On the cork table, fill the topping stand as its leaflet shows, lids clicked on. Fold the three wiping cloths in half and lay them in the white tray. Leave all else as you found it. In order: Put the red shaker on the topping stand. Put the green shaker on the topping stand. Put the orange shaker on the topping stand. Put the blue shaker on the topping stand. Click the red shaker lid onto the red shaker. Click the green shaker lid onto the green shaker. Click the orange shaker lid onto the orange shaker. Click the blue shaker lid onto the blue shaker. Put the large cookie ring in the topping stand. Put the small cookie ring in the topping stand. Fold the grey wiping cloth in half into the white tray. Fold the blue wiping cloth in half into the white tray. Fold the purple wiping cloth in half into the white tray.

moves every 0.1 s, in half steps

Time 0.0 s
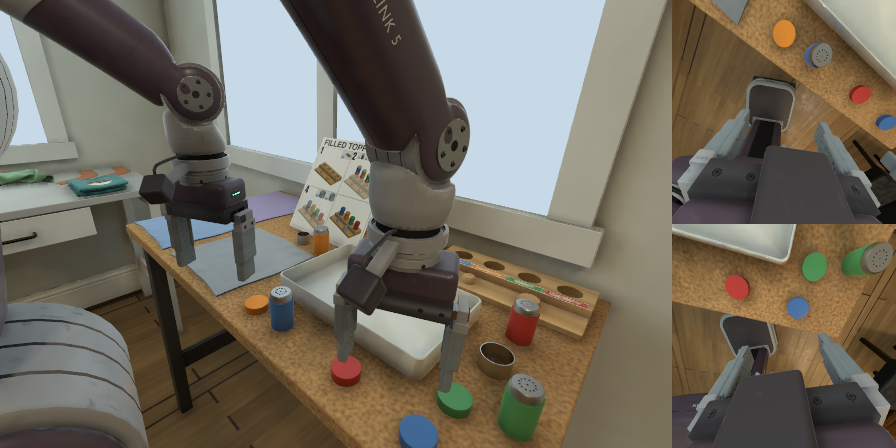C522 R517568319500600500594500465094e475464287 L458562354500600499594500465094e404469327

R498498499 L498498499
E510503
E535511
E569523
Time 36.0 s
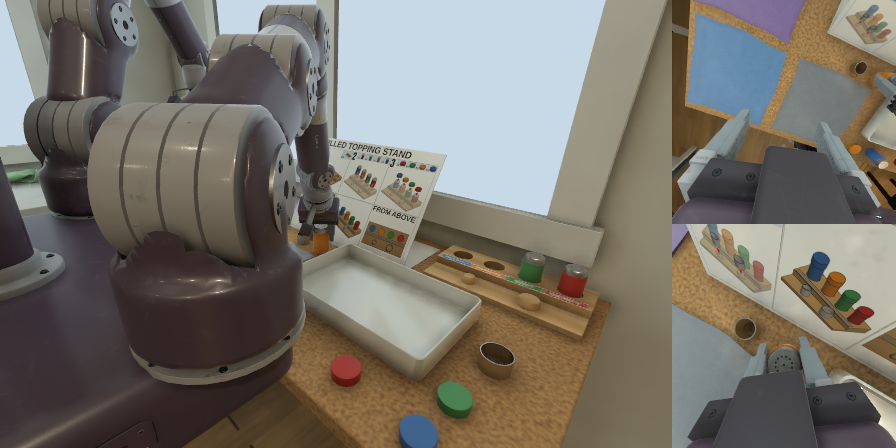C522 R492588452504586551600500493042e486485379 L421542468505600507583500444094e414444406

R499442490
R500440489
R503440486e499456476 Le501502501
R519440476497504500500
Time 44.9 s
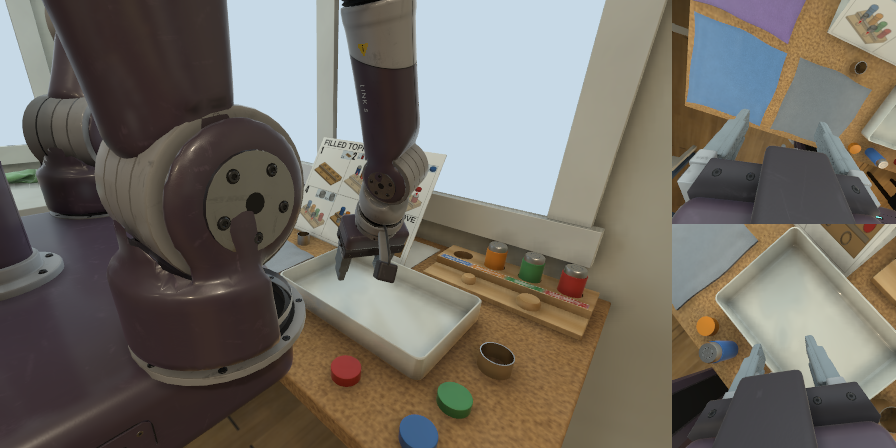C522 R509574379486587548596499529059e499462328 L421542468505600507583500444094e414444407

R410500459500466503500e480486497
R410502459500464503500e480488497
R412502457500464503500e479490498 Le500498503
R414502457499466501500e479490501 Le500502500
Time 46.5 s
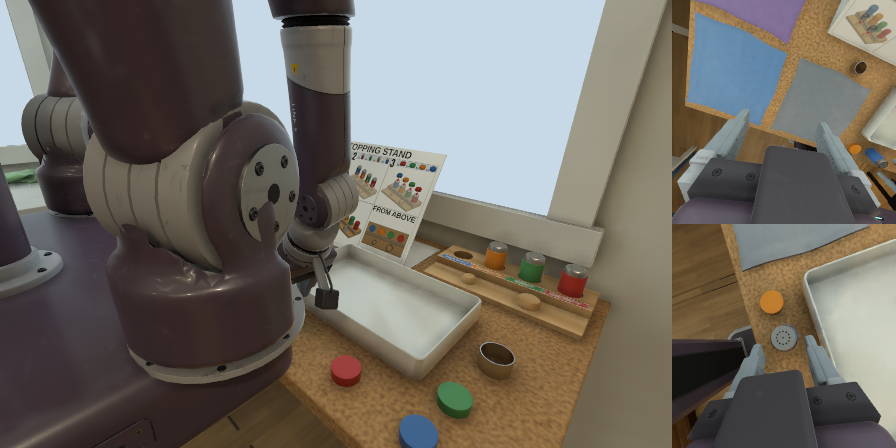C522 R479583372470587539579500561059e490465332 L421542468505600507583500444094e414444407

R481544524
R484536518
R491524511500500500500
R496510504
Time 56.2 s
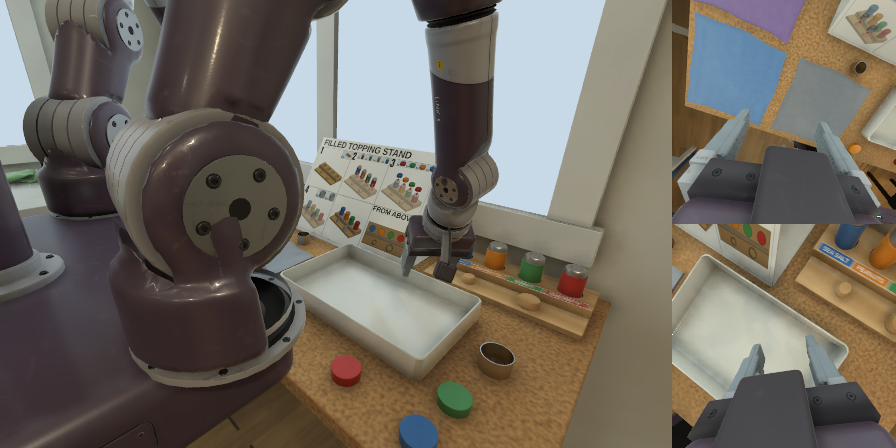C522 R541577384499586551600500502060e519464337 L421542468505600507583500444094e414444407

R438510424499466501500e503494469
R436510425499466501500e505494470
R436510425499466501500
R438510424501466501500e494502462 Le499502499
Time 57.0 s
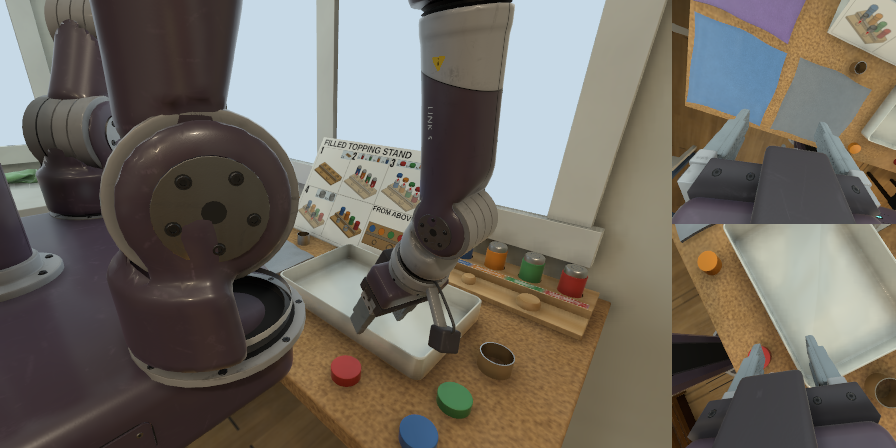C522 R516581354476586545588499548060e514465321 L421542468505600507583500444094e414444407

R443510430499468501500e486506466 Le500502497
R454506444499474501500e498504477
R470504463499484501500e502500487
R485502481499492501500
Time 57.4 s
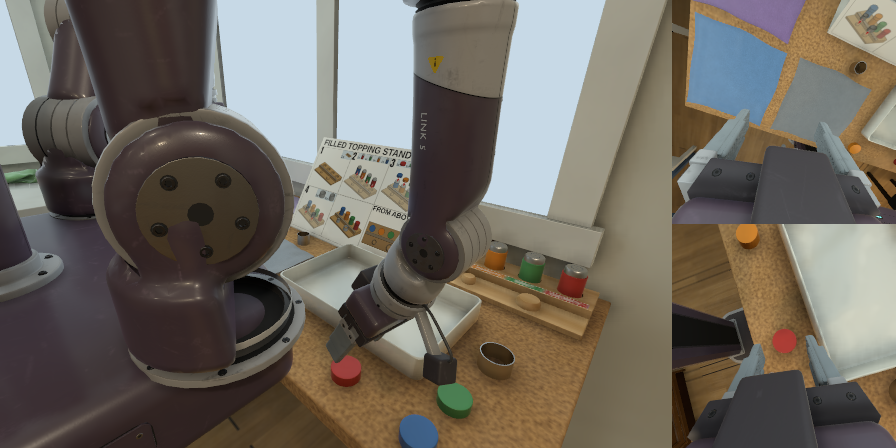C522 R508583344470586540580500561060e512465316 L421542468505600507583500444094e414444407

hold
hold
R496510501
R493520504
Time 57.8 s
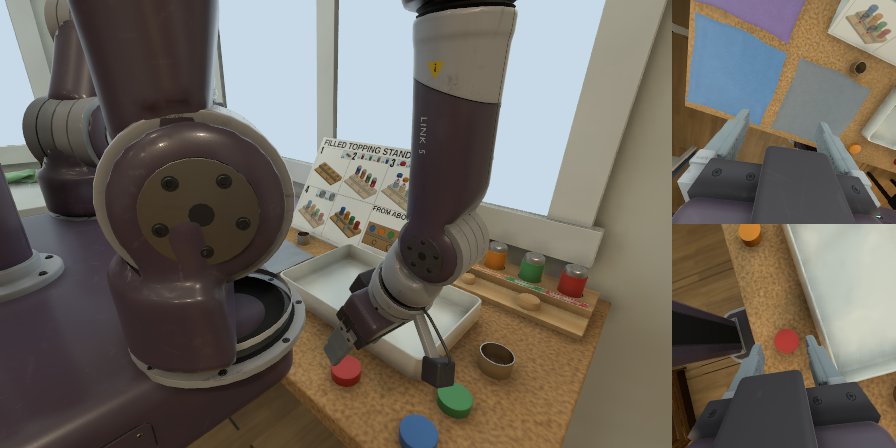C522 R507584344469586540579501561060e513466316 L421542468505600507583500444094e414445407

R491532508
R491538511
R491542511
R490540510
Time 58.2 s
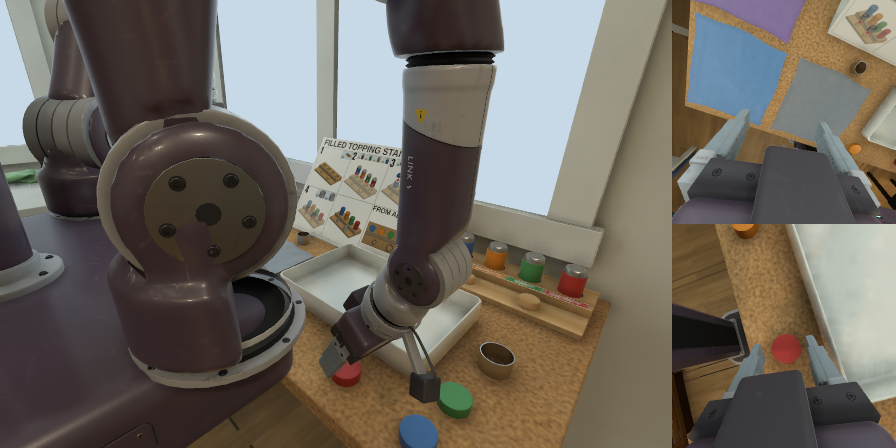C522 R505592347468586539579501561060e513474318 L421542468505600507583500444094e414445407

R491532508
R494522506500502497500
hold
hold
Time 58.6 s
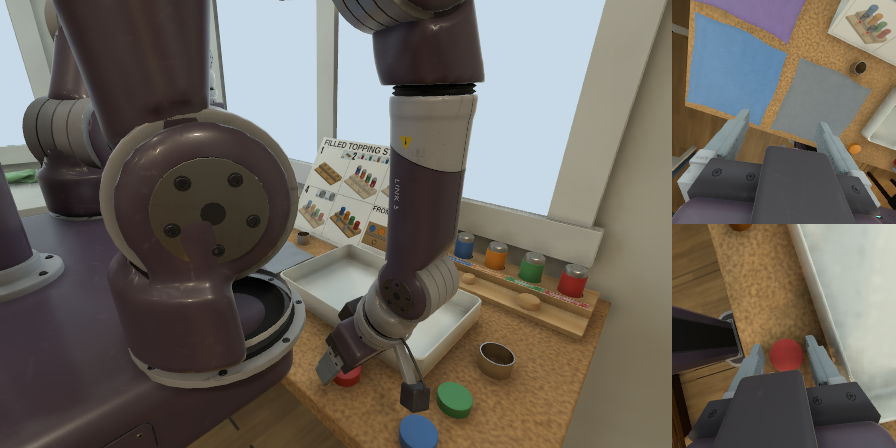C522 R504596348469587540579500561060e511479319 L421542468505600507583500444094e414445407

hold
R500502500
R499504501
R497504503
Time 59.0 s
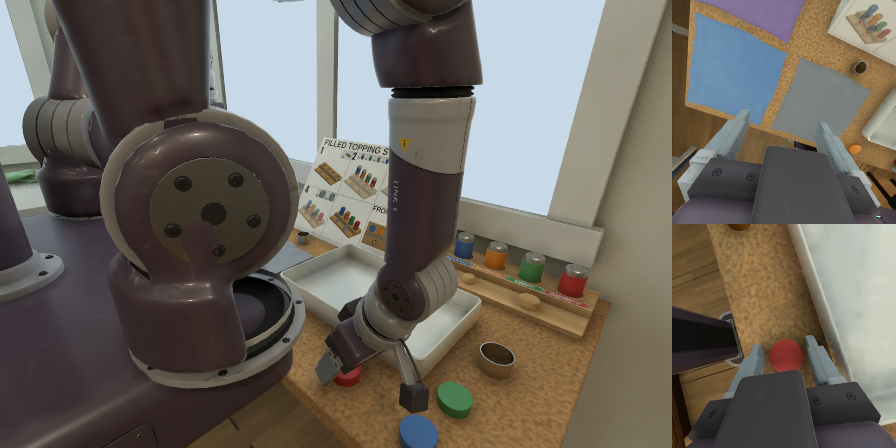C522 R504597348470587540579500561060e511479319 L421542468505600507583500444094e414445407

R497504503
R499502501
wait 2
R500500500500500500460
R500500500500500500460
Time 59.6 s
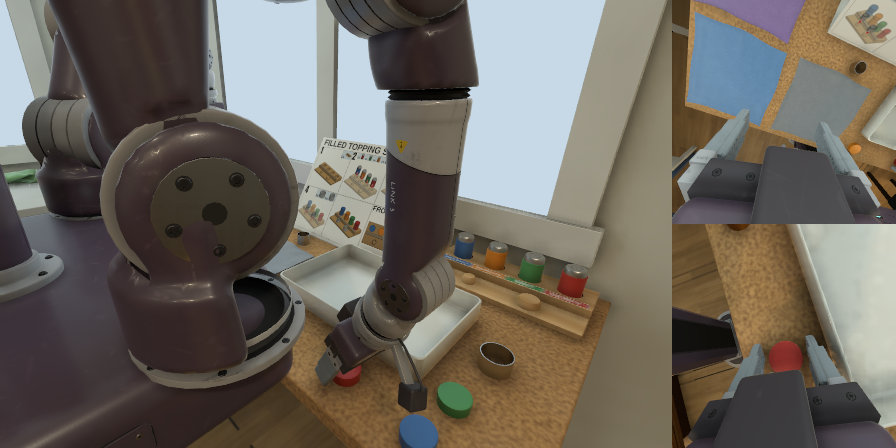C522 R504597349470587540579500561060e510480320 L421542468505600507583500444094e414445407

R499500499501500501460
R499500499
hold
hold
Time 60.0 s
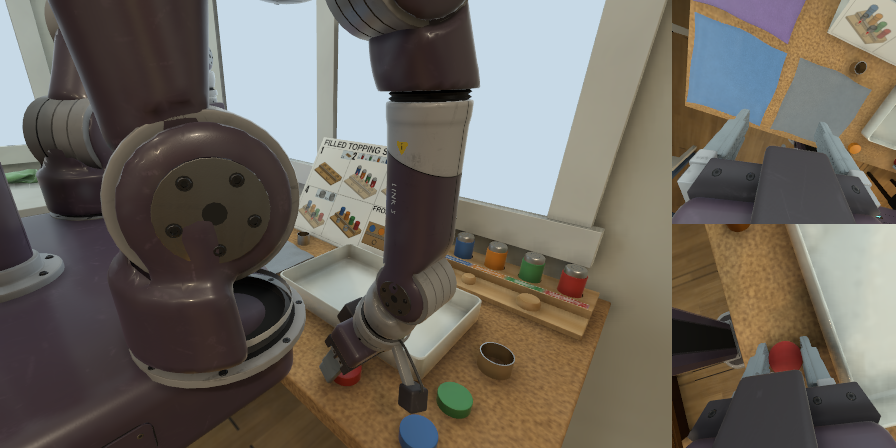C522 R504597349470586540580499561045e510480319 L421542468505600507583500444094e414445407

R499500499499500501490
R499500499499500501490
R499500499500500500490
hold
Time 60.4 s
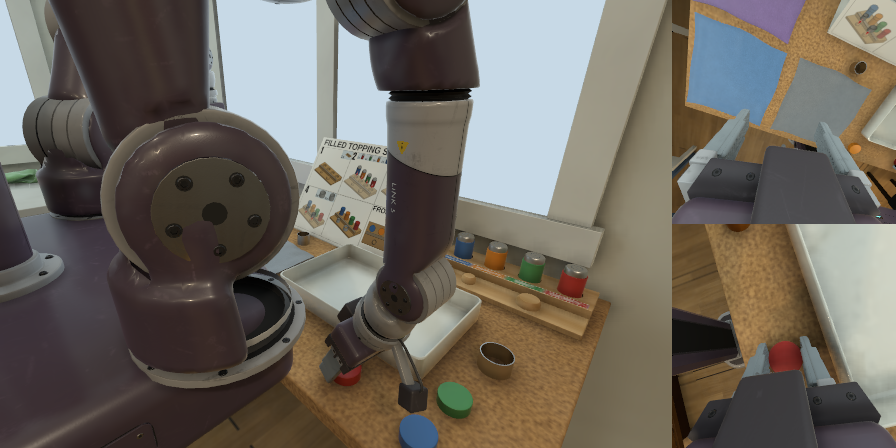C522 R504597349470586540580500561045e510480320 L421542468505600507583500444094e414445407

hold
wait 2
R499480499
R499456499499498501500
R500432500e486436497 Le500498500
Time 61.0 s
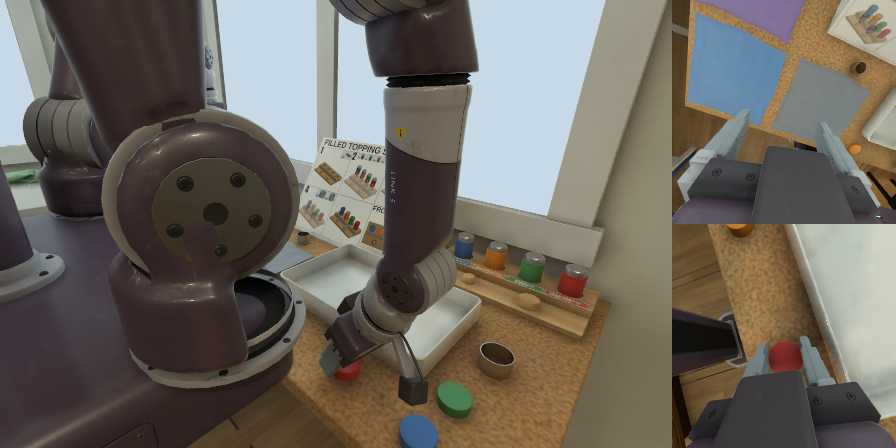C522 R504593349470587540579500561045e509476319 L421542468505600507583500444094e414445407

R504418501499500501500e482426493 Le501498499
R518420507500506500500e487428493 Le499500501
R532432513501514501500e497444494 Le500500500
R552458519500522503500
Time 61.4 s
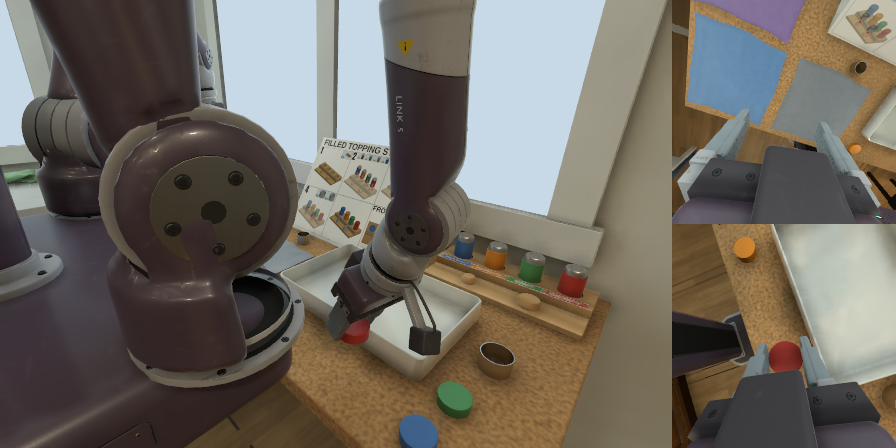C522 R507578350472587541582500557045e506462317 L421542468505600507583500444094e414444407

R567480524500528503500
R573492527500532500500
R575492525501534499500
R573492524500532497500
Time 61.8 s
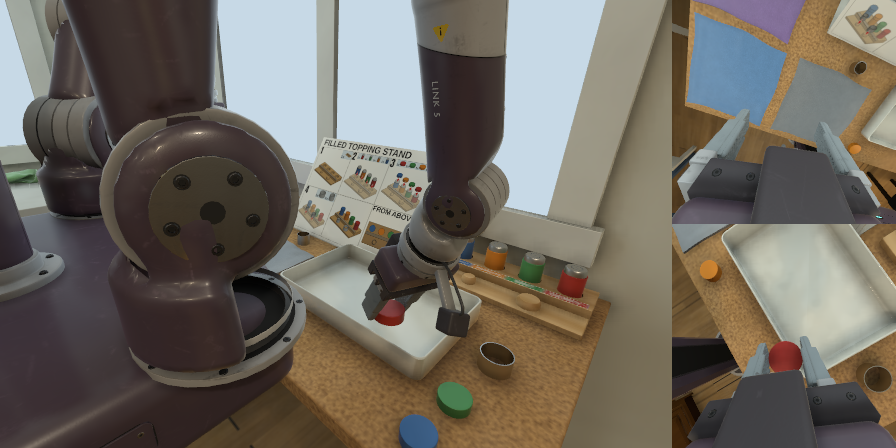C522 R522575355480587546593501538045e510461318 L421542468505600507583500444094e414444407

R573492524500532497500
R573492524501532499500
R572492523501534499500
R572492523501532499500
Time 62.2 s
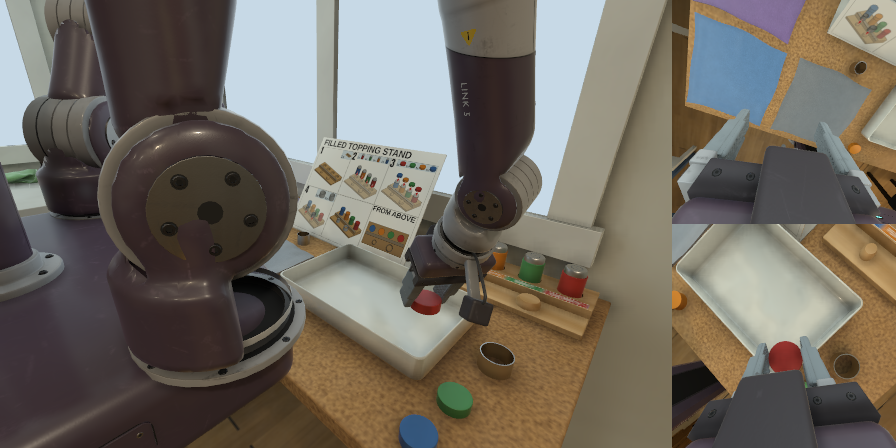C522 R537573360491587549599501516045e514462319 L421542468505600507583500444094e414444407

R572490523500532497500
R573490521499532499500
R575490523500534500500
R575492523501534499500
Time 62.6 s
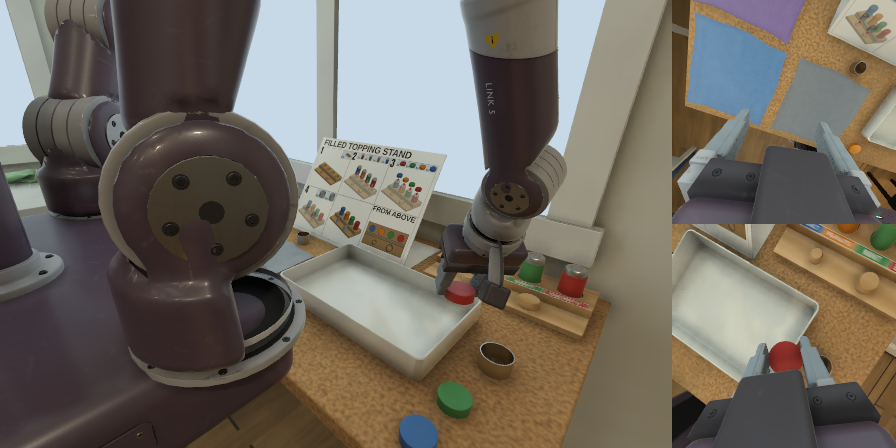C522 R552572365502587549600501493045e518463322 L421542468505600507583500444094e414444407

R572492523500532497500
R570492521500532497500
R573490521500532497500
R573490521501532499500
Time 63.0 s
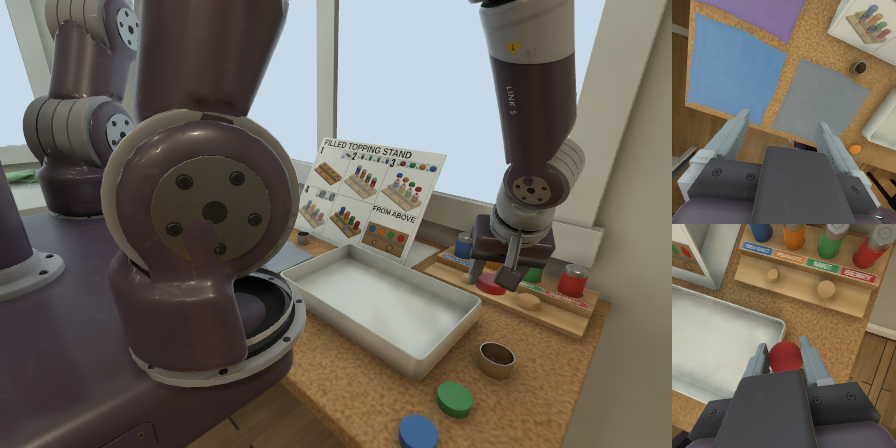C522 R567571370514587547595501470045e522465325 L421542468505600507583500444094e414444407

R573490521501532499500
R573490521500532497500
R575490523500532497500
R577492528500532500500
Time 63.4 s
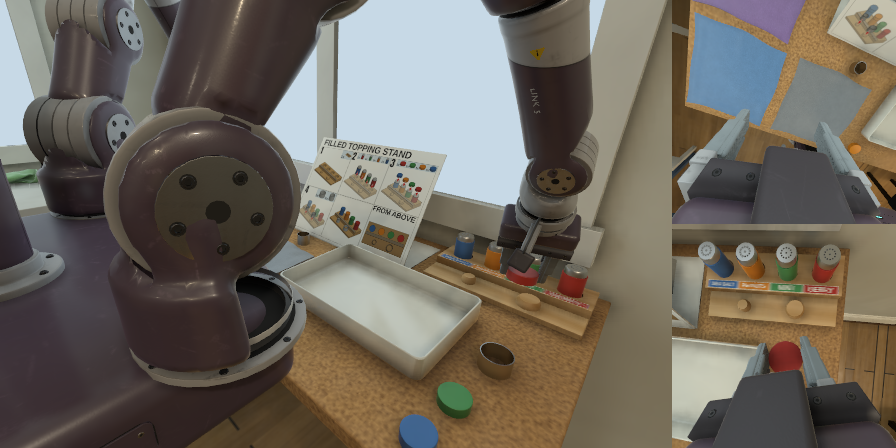C522 R583569374525587543586501449045e528467329 L421542468505600507583500444094e414444407

R581492533501532499500
R586494537500530497500
R586494540500528497500
R586494543500528497500
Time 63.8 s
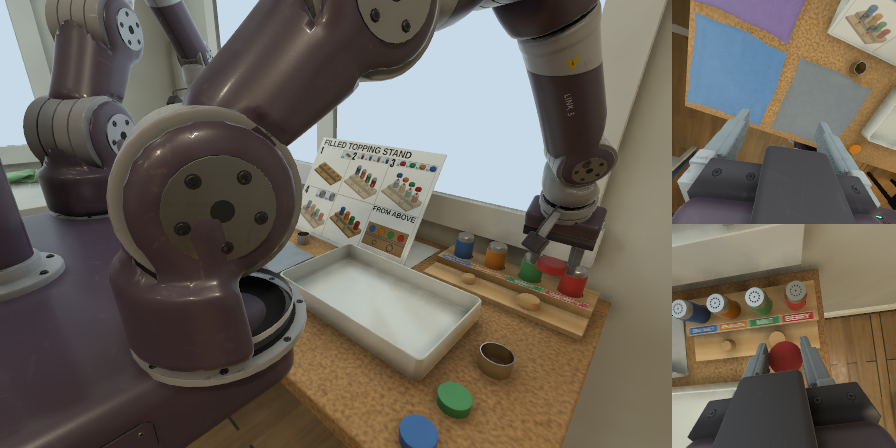C522 R600569382533587536573501432045e536472336 L421542468505600507583500444094e414444407

R584494541500528497500
R583502543500526497500
R574512542501520499500
R555518536503512497500
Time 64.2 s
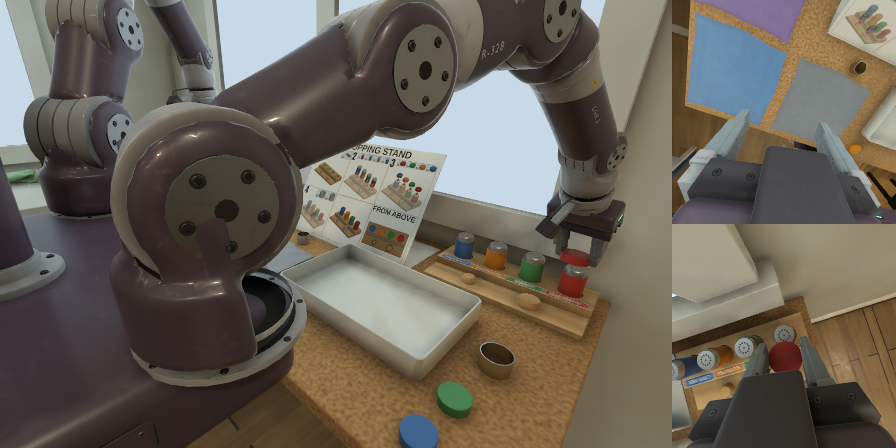C522 R617570390538587530560501420045e542486342 L421542468505600507583500444094e414444406

R533520526
R514512514500500497500
hold
hold
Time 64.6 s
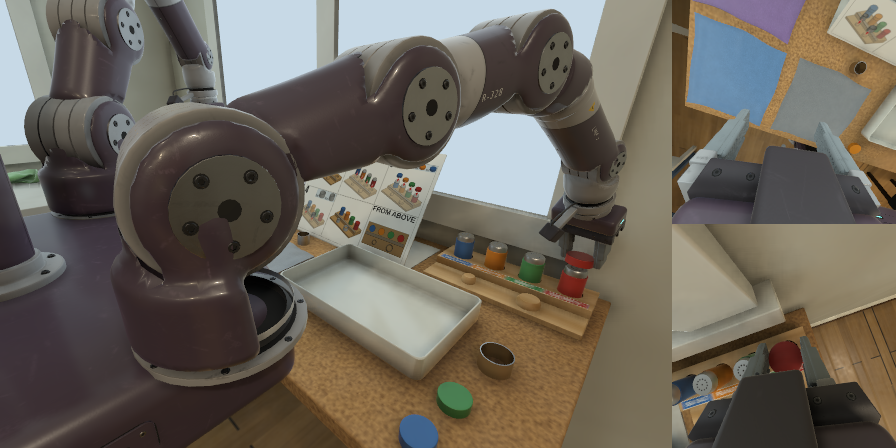C522 R622573394540587529558500419045e544494345 L421542468505600507583500444094e413444406

hold
R497502497
R497506497
R497508497501502499500
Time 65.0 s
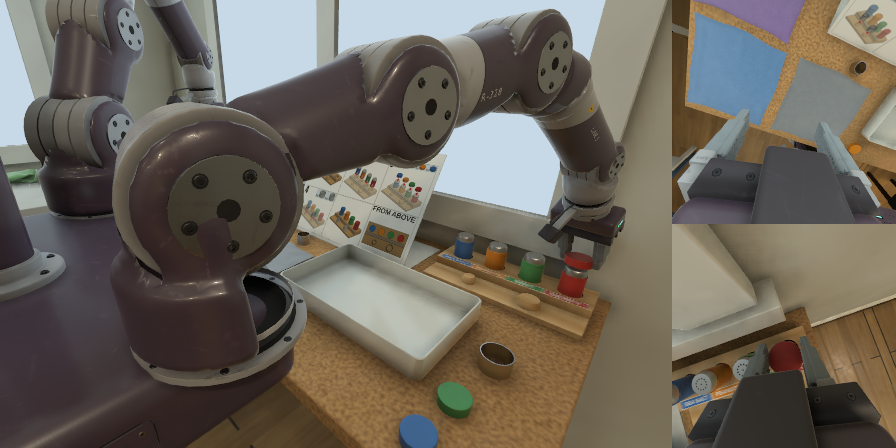C522 R621574394540587529559500419045e544494345 L421542468505600507583500444094e414444406

R499506499
R499502499
hold
hold
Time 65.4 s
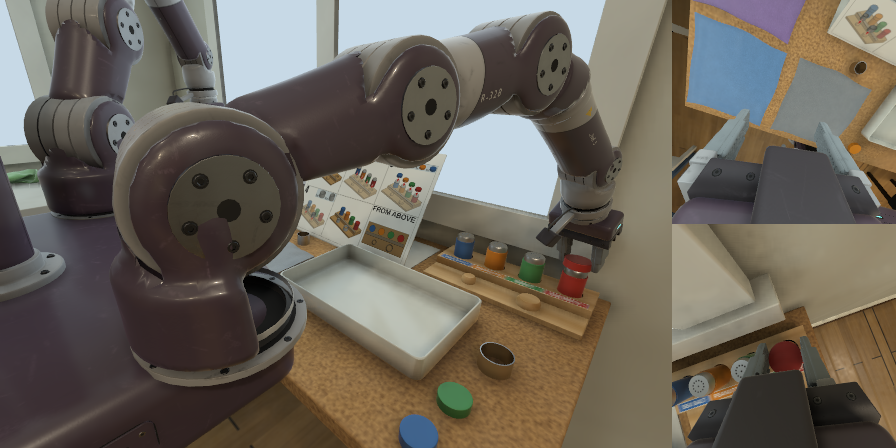C522 R621575394541586529558500418045e544494345 L421542468505600507583500444094e414444406

hold
R499502499
R499506499
R499508499
R499506499
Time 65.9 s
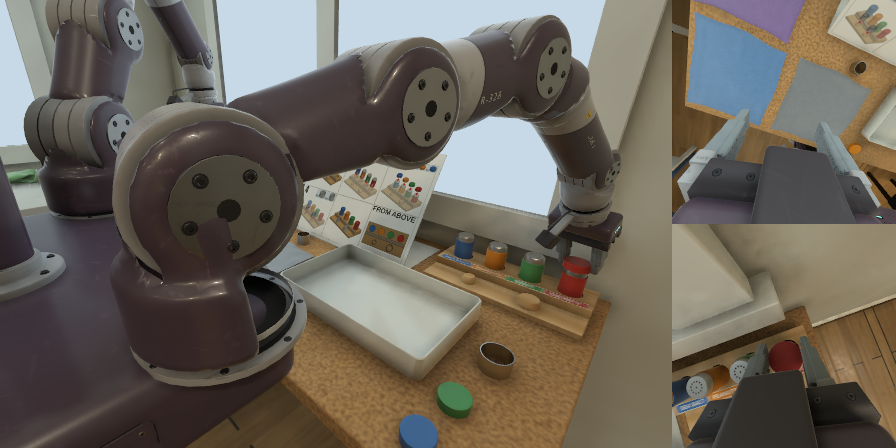C522 R621576394541586529558500418045e545495345 L421542468505600507583500444094e414444406

R497506497
R497508497
hold
hold
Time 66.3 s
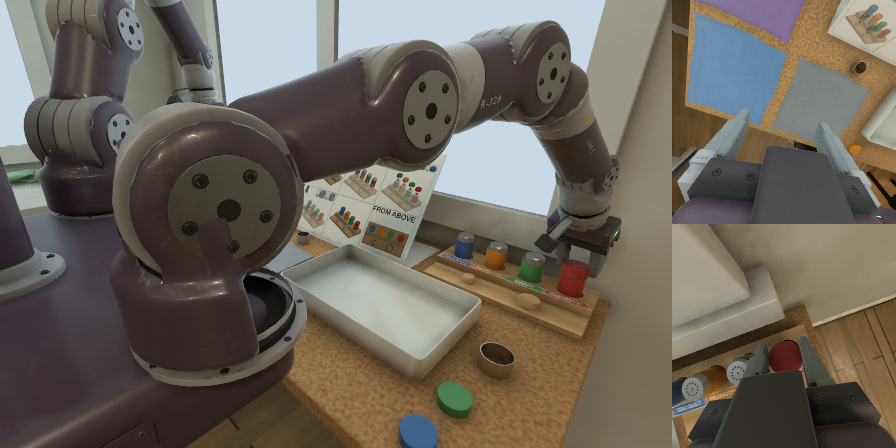C522 R621578394541586529558500418045e545496345 L421542468505600507583500444094e414444406

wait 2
R499500499
R499504499
R499506499
R499504499
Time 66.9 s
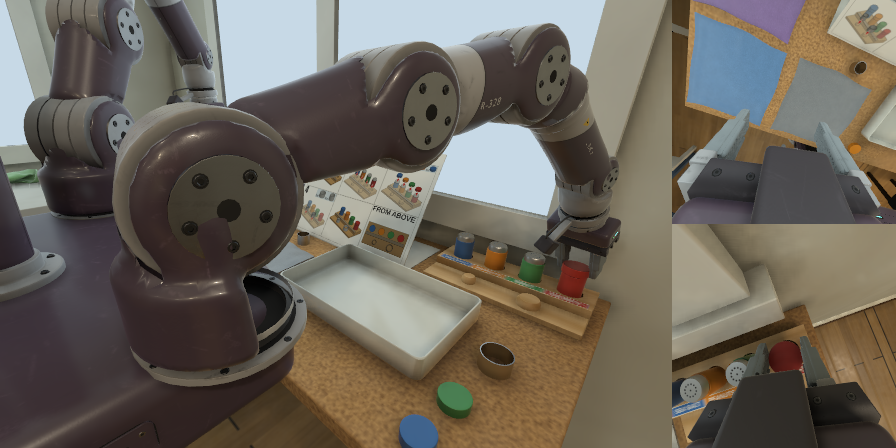C522 R621578394541586529558500418045e545497345 L421542468505600507583500444094e414444406

R497504497
R497504497499500501500
hold
hold
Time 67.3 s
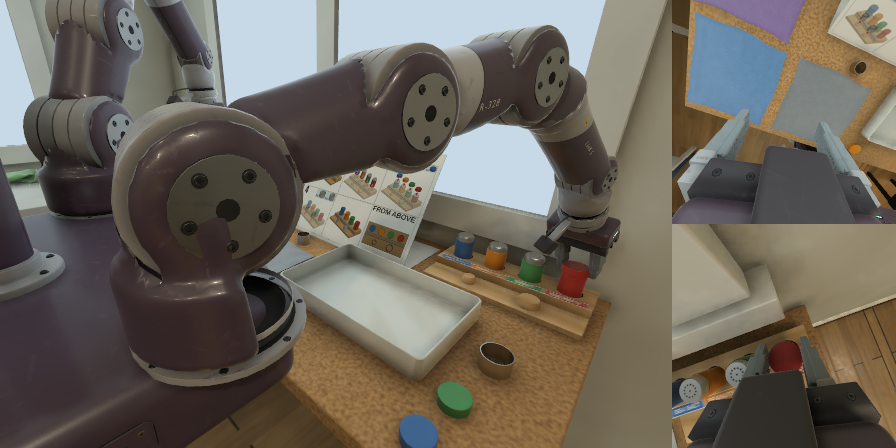C522 R621578394541586529558500418045e545497345 L421542468505600507583500444094e414444407

R497506497
R497510497
R497512497
R497514497
hold
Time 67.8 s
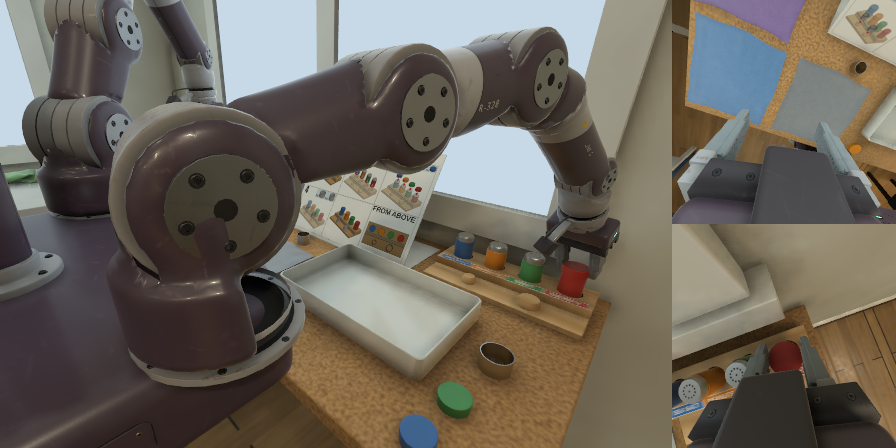C522 R622579394542586529558500418045e545497345 L421542468505600507583500444094e414444407

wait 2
R496514496
R496516496
R496518496
R497520497
hold
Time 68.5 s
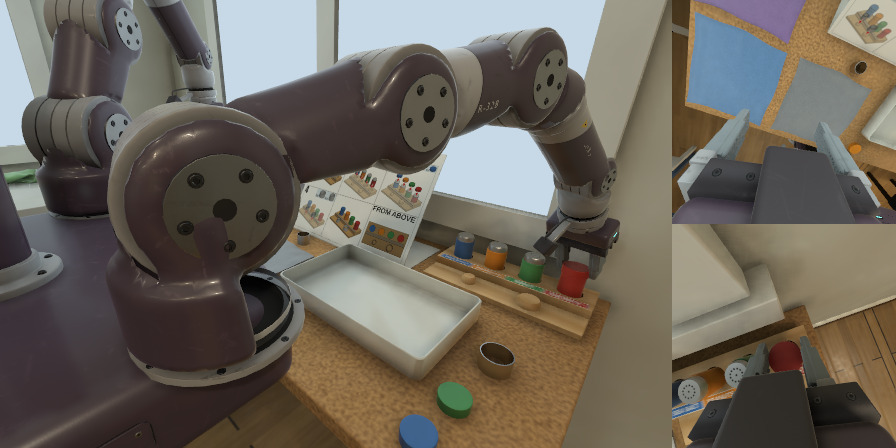C522 R622579394542586529558500418045e545498345 L421542468505600507583500444094e414444407

hold
R496516496
R496510496
R497506497
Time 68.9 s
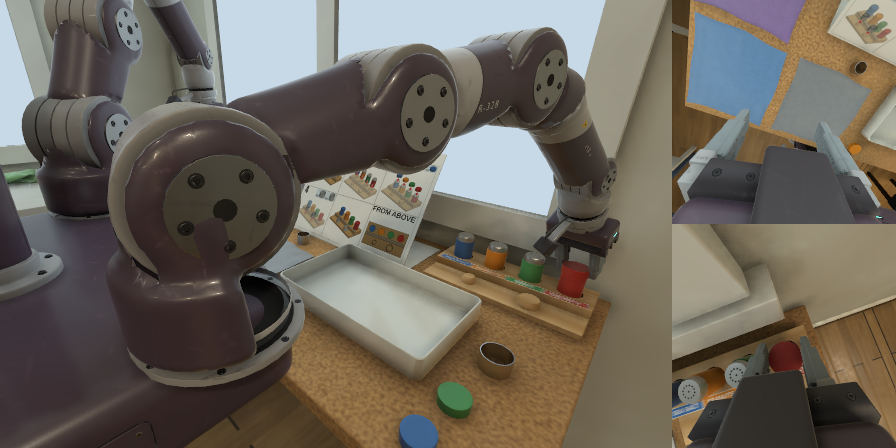C522 R622579394542586529558500418045e545497345 L421542468505600507583500444094e414444407

R497500497
R496496496
R496492496
R496486496
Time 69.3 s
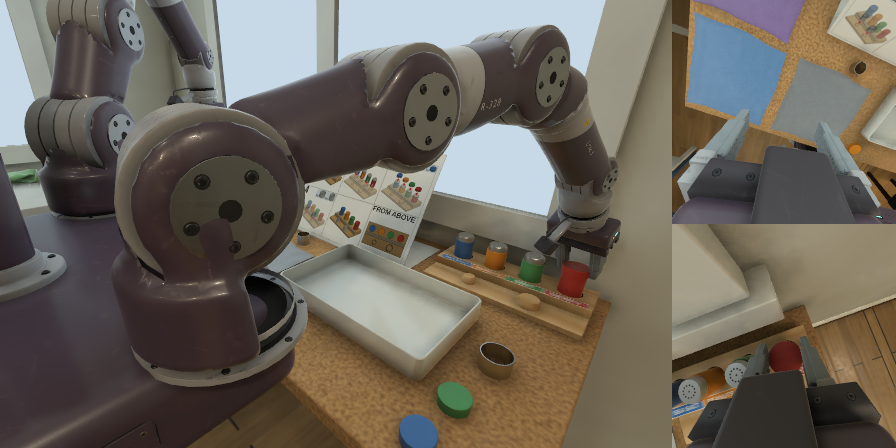C522 R622578394541586529558500418045e545497345 L422542468505600507583500443094e414444406

R496484499
R496488499
hold
hold
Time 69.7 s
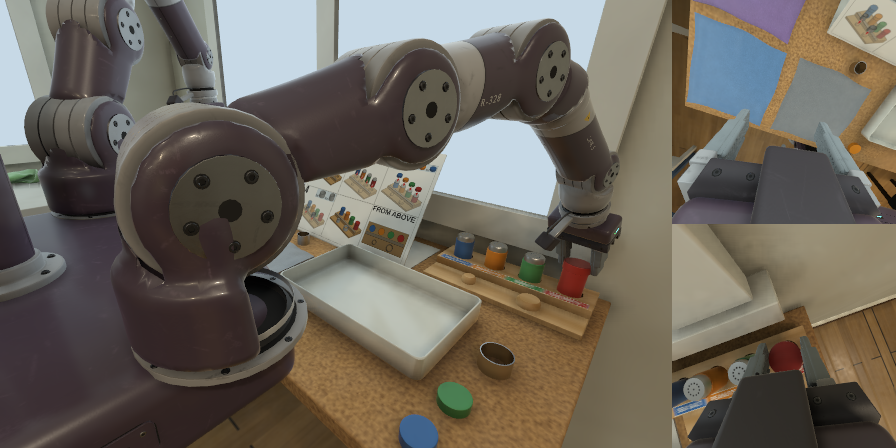C522 R622577394541586529558500418045e545495345 L422542468505600507583500444094e413444406

hold
R497500497
R497504497
R497508497
R496508499
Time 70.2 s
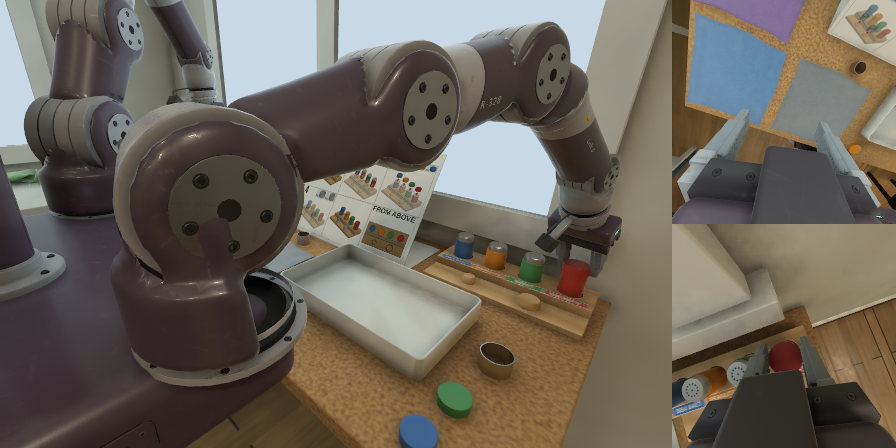C522 R622578394541586529558500418045e545496345 L421542468505600507583500444094e413444406

R496504499
hold
hold
R497498497500500500513
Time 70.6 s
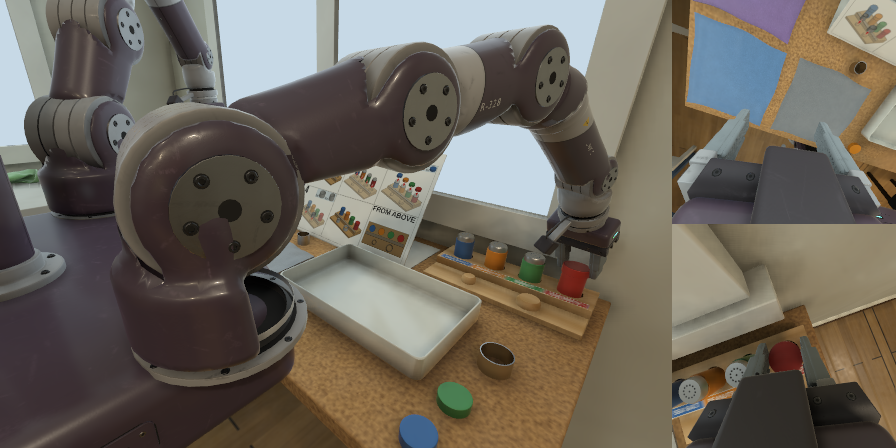C522 R622578394541586529558500418045e545497345 L421542468505600507583500444094e413444406

hold
hold
R497498497
hold
R499498499
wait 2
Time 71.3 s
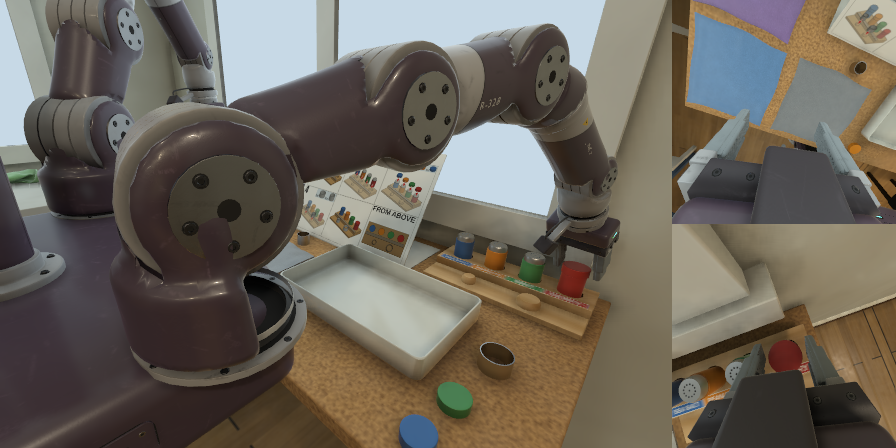C522 R621578394541586529558500418058e545497345 L421542468505600507583500444094e414444406

R486482488
R469466477501498501500
R448454461501494501500
R436454451499488501500
